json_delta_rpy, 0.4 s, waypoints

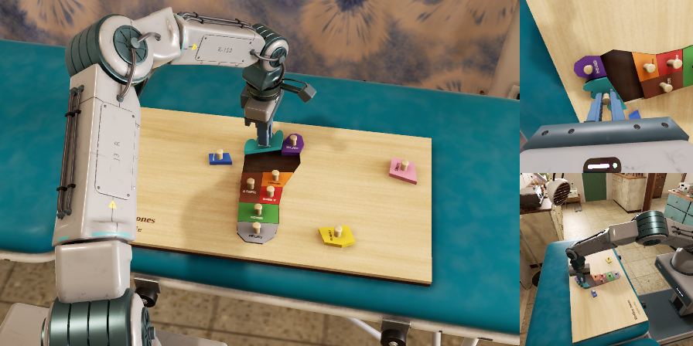R 665 -78 775, 0 0 -100, -100 10 0, 13. Camera -279 -288 1733, 65 15 -74, 21 -98 -1

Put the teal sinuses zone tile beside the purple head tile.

{"arm": {"position": {"x": 0.1, "y": -0.1, "z": -4.6}, "rotation": {"roll": 0.0, "pitch": 0.0, "yaw": -0.4}, "grip": 0.00}}
